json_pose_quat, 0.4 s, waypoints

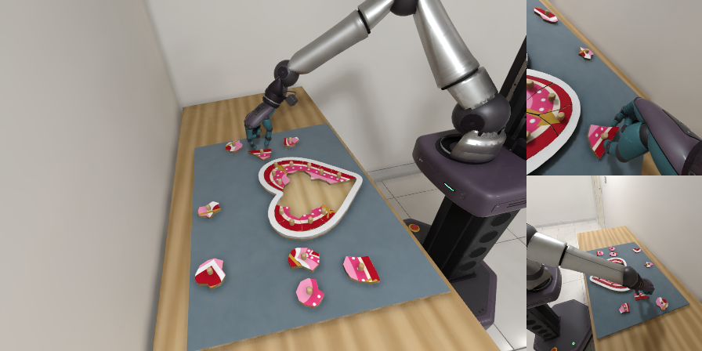R 596 -246 56, 0 1 -100, 99 14 0, 14, tips 15 26 125, 15 68 126, 7 43 74, -10 40 66, -21 39 59. Base. Camera 673 514 561, -7 -76 -64, -98 18 -11
{"arm": {"position": [0.596, -0.246, 0.056], "rotation": [0.002, -0.654, -0.757, -0.003], "gripper": 0.014, "thumb": [0.015, 0.026, 0.125], "index": [0.015, 0.068, 0.126], "middle": [0.007, 0.043, 0.074], "ring": [-0.010, 0.040, 0.066], "little": [-0.021, 0.039, 0.059]}, "base": [0.000, 0.000, 0.000]}

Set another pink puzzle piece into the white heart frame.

{"arm": {"position": [0.597, -0.247, 0.051], "rotation": [0.000, -0.654, -0.756, -0.002], "gripper": 0.015, "index": [0.015, 0.068, 0.125], "middle": [0.007, 0.043, 0.073]}}
